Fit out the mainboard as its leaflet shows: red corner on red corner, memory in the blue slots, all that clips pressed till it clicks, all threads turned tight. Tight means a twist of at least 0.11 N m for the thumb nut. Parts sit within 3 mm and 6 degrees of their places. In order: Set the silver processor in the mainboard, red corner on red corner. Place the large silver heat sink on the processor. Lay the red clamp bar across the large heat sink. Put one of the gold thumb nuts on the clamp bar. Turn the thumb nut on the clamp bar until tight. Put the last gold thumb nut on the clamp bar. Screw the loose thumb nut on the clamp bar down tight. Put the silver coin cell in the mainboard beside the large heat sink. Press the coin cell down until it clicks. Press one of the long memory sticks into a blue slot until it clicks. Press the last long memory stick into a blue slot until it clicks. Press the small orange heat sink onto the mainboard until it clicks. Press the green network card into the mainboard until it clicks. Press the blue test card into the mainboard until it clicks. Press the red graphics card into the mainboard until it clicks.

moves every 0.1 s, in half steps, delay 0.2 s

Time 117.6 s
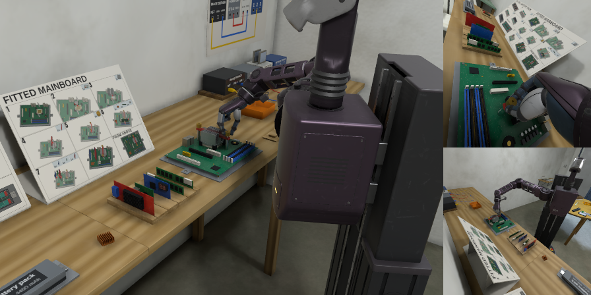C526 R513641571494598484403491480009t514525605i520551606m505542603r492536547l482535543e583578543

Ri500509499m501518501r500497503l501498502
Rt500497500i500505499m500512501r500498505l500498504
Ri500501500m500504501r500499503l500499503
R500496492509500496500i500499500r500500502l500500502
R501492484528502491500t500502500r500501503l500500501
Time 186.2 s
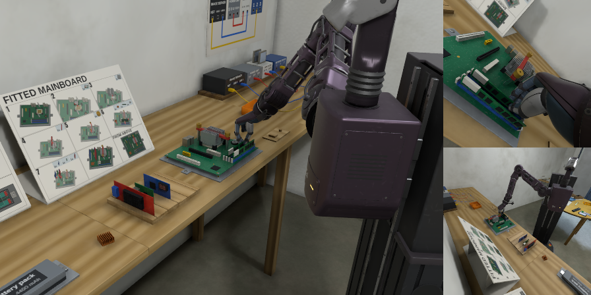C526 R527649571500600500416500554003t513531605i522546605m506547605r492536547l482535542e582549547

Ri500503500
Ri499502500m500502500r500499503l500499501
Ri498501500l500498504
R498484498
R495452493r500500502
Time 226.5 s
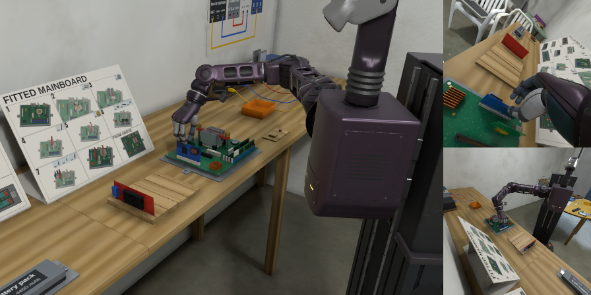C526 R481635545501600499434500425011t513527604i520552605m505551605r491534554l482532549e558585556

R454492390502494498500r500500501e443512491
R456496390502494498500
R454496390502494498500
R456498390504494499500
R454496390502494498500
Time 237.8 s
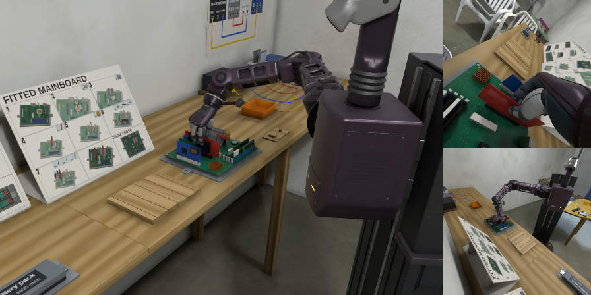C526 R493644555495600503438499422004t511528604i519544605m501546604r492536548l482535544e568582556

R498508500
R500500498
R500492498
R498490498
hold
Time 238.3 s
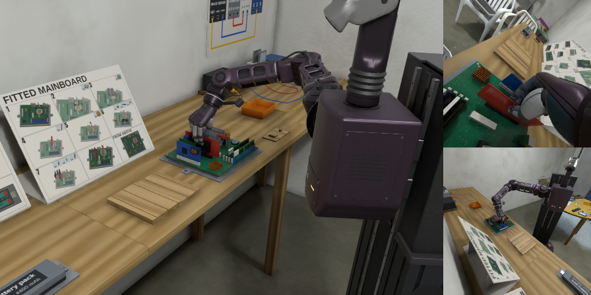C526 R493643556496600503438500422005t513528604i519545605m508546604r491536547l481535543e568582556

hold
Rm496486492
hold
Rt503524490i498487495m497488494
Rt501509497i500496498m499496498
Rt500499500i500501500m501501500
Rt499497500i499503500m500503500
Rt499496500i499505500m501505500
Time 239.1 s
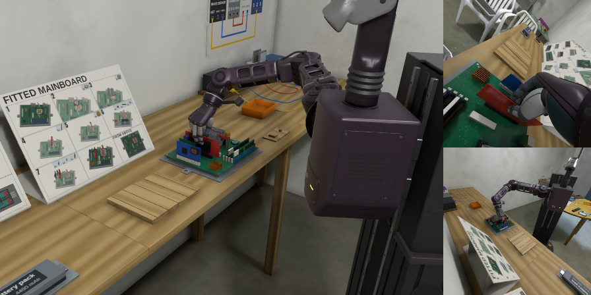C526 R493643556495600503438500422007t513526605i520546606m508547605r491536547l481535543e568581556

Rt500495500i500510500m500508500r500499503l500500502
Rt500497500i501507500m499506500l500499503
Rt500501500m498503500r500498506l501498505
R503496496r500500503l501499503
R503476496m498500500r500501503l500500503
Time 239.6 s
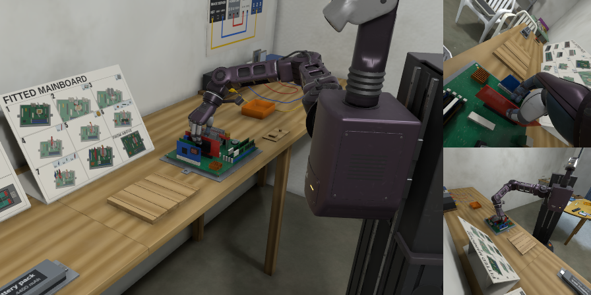C526 R492642556495600503438500422020t513521605i519554606m507555605r491535549l481534545e568581556

R507452493m499500500r500500502l500500501
R528438479r500500502l500500501e541488498
R551434465l501500501
R566432453r500500501
R568436454r500499501
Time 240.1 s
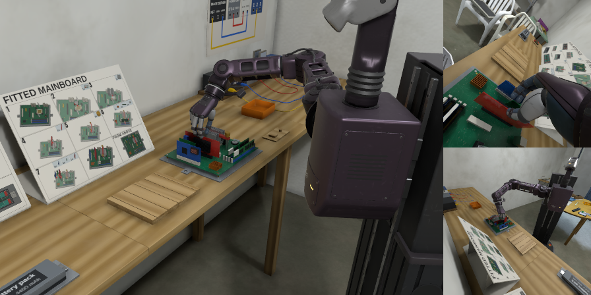C526 R498631552495600504438500422018t513524605i520555606m505555605r491535554l482533549e576579556

R545458468l500500501
hold
hold
hold
hold
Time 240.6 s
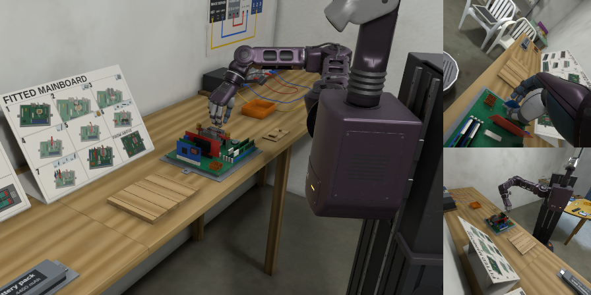C526 R507622546495600504438500422018t513524605i520555606m505555605r491534555l482533550e586575553

R529472477t500489500i500512500m500512500
R556446460t500477500i500524500m500522501
R566436453t500470499i500530499m500531500
R556448460t500477499m500524500
R531470477t500486498m500514499
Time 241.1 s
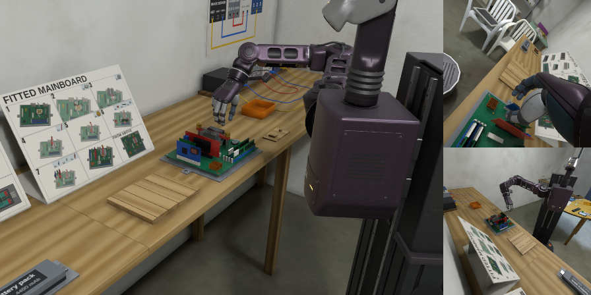C526 R514616541495600504438500422049t513509605i520572606m506570606r491534555l482533550e595572550

Ri500505499
R498498498
hold
hold
hold
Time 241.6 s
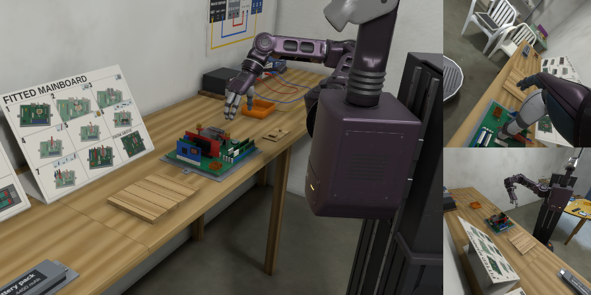C526 R520611538495600503438500422081t512490603i520590604m506589605r491534555l482533550e599571548

hold
hold
R498500498
hold
hold
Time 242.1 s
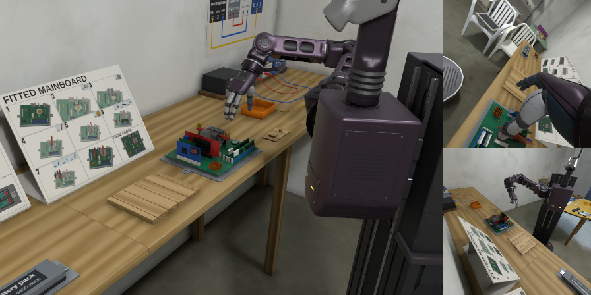C526 R520611538495600503438500422081t512490603i520590604m506590605r491534555l482533550e599571548

hold
hold
hold
hold
hold
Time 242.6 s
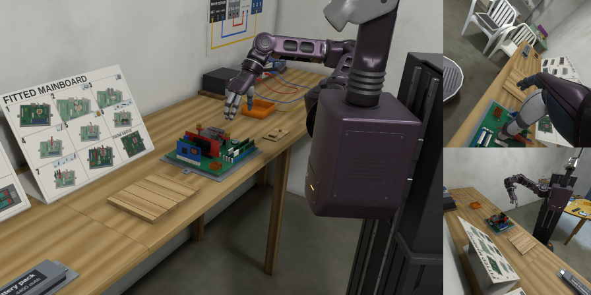C526 R520611538495600503438500422081t512490603i520590604m506590605r491534555l482533550e599571548

done
